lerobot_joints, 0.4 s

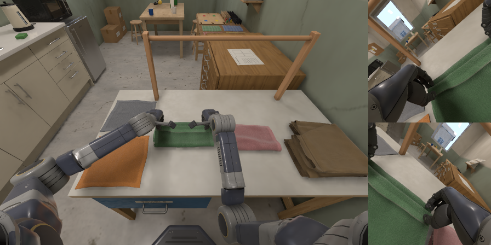R joints -26 25 19 90 -9 -65 0, 598 -106 860, 21 1 -98, 97 9 21, 16, tips 15 31 124, 21 61 126, 4 62 126, -12 61 122, -28 65 109. L joints 40 58 -88 91 19 -60 56, 596 122 860, 21 -1 -98, -97 8 -21, 14, tips 15 -32 124, 21 -62 126, 4 -61 125, -13 -62 122, -28 -64 109. Torso joints 559. Base. Head 0 48. Camera 113 1 1419, 67 0 -75, 0 -100 0
{"right_j1.pos": -26.3, "right_j2.pos": 25.4, "right_j3.pos": 19.4, "right_j4.pos": 90.1, "right_j5.pos": -8.9, "right_j6.pos": -64.7, "right_j7.pos": -0.4, "right_grip.pos": 16, "right_thumb_x.pos": 14.9, "right_thumb_y.pos": 30.8, "right_thumb_z.pos": 124.2, "right_index_x.pos": 21.1, "right_index_y.pos": 60.9, "right_index_z.pos": 125.6, "right_middle_x.pos": 4.3, "right_middle_y.pos": 62.0, "right_middle_z.pos": 125.6, "right_ring_x.pos": -12.5, "right_ring_y.pos": 61.5, "right_ring_z.pos": 121.5, "right_little_x.pos": -27.7, "right_little_y.pos": 65.1, "right_little_z.pos": 109.2, "left_j1.pos": 40.0, "left_j2.pos": 57.8, "left_j3.pos": -88.4, "left_j4.pos": 91.3, "left_j5.pos": 18.8, "left_j6.pos": -59.7, "left_j7.pos": 55.8, "left_grip.pos": 15, "left_thumb_x.pos": 15.3, "left_thumb_y.pos": -31.8, "left_thumb_z.pos": 124.0, "left_index_x.pos": 21.0, "left_index_y.pos": -61.8, "left_index_z.pos": 125.6, "left_middle_x.pos": 4.3, "left_middle_y.pos": -60.6, "left_middle_z.pos": 125.3, "left_ring_x.pos": -12.8, "left_ring_y.pos": -62.3, "left_ring_z.pos": 121.8, "left_little_x.pos": -27.6, "left_little_y.pos": -64.2, "left_little_z.pos": 109.4, "t1.pos": 559.3, "forward.pos": 0.0, "left.pos": 0.0, "turn_left.pos": 0.0, "pan.pos": 0.0, "tilt.pos": 48.0}

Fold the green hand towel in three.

{"right_j1.pos": -27.3, "right_j2.pos": 22.3, "right_j3.pos": 19.0, "right_j4.pos": 93.9, "right_j5.pos": -8.0, "right_j6.pos": -65.8, "right_j7.pos": -0.2, "right_grip.pos": 6, "right_thumb_x.pos": 14.9, "right_thumb_y.pos": 35.7, "right_thumb_z.pos": 124.2, "right_index_x.pos": 21.1, "right_index_y.pos": 57.4, "right_index_z.pos": 125.5, "right_middle_x.pos": 4.3, "right_middle_y.pos": 56.7, "right_middle_z.pos": 125.7, "right_ring_x.pos": -12.4, "right_ring_y.pos": 58.0, "right_ring_z.pos": 121.4, "right_little_x.pos": -27.7, "right_little_y.pos": 60.2, "right_little_z.pos": 109.2, "left_j1.pos": 41.7, "left_j2.pos": 56.6, "left_j3.pos": -89.6, "left_j4.pos": 94.2, "left_j5.pos": 17.8, "left_j6.pos": -60.5, "left_j7.pos": 55.7, "left_grip.pos": 6, "left_thumb_x.pos": 15.4, "left_thumb_y.pos": -35.9, "left_thumb_z.pos": 124.0, "left_index_x.pos": 21.0, "left_index_y.pos": -56.7, "left_index_z.pos": 125.6, "left_middle_x.pos": 4.3, "left_middle_y.pos": -56.6, "left_middle_z.pos": 125.1, "left_ring_x.pos": -12.8, "left_ring_y.pos": -57.1, "left_ring_z.pos": 121.8, "left_little_x.pos": -27.7, "left_little_y.pos": -58.9, "left_little_z.pos": 109.4, "t1.pos": 559.3, "forward.pos": 0.0, "left.pos": 0.0, "turn_left.pos": 0.0, "pan.pos": 0.1, "tilt.pos": 48.0}
